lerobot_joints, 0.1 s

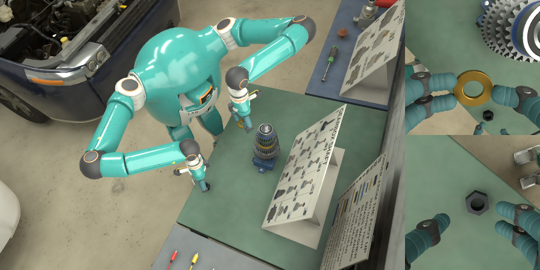R joints 101 72 -78 122 92 -80 -88, 426 -187 866, 0 1 -100, -94 33 0, 48, tips 0 -33 146, 12 32 147, -12 32 147. L joints 124 52 -75 113 -70 91 79, 397 43 1006, -1 0 -100, 99 -17 -1, 32, tips 0 26 130, 12 -22 131, -12 -23 131. Torso joints 414. Base. Camera 984 -316 1907, -57 19 -80, 54 82 -19
{"right_j1.pos": 101.1, "right_j2.pos": 72.3, "right_j3.pos": -78.1, "right_j4.pos": 121.7, "right_j5.pos": 91.7, "right_j6.pos": -80.4, "right_j7.pos": -88.5, "right_grip.pos": 38, "right_thumb_x.pos": 0.0, "right_thumb_y.pos": -33.0, "right_thumb_z.pos": 145.7, "right_index_x.pos": 11.5, "right_index_y.pos": 32.2, "right_index_z.pos": 146.7, "right_middle_x.pos": -11.5, "right_middle_y.pos": 31.9, "right_middle_z.pos": 146.7, "left_j1.pos": 124.4, "left_j2.pos": 52.2, "left_j3.pos": -74.6, "left_j4.pos": 112.7, "left_j5.pos": -69.8, "left_j6.pos": 90.5, "left_j7.pos": 78.8, "left_grip.pos": 25, "left_thumb_x.pos": 0.0, "left_thumb_y.pos": 26.3, "left_thumb_z.pos": 129.8, "left_index_x.pos": 11.5, "left_index_y.pos": -22.5, "left_index_z.pos": 130.7, "left_middle_x.pos": -11.5, "left_middle_y.pos": -22.6, "left_middle_z.pos": 130.8, "t1.pos": 414.2, "forward.pos": 0.0, "left.pos": 0.0, "turn_left.pos": 0.0}

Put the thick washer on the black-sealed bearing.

{"right_j1.pos": 101.1, "right_j2.pos": 72.3, "right_j3.pos": -78.1, "right_j4.pos": 121.7, "right_j5.pos": 91.7, "right_j6.pos": -80.4, "right_j7.pos": -88.5, "right_grip.pos": 38, "right_thumb_x.pos": 0.0, "right_thumb_y.pos": -33.3, "right_thumb_z.pos": 145.8, "right_index_x.pos": 11.5, "right_index_y.pos": 31.4, "right_index_z.pos": 146.2, "right_middle_x.pos": -11.5, "right_middle_y.pos": 31.4, "right_middle_z.pos": 146.2, "left_j1.pos": 126.2, "left_j2.pos": 52.4, "left_j3.pos": -73.4, "left_j4.pos": 103.9, "left_j5.pos": -68.2, "left_j6.pos": 95.2, "left_j7.pos": 71.4, "left_grip.pos": 14, "left_thumb_x.pos": 0.0, "left_thumb_y.pos": 20.3, "left_thumb_z.pos": 127.4, "left_index_x.pos": 11.5, "left_index_y.pos": -17.8, "left_index_z.pos": 129.1, "left_middle_x.pos": -11.5, "left_middle_y.pos": -17.9, "left_middle_z.pos": 129.2, "t1.pos": 414.2, "forward.pos": -0.1, "left.pos": 0.0, "turn_left.pos": 0.0}
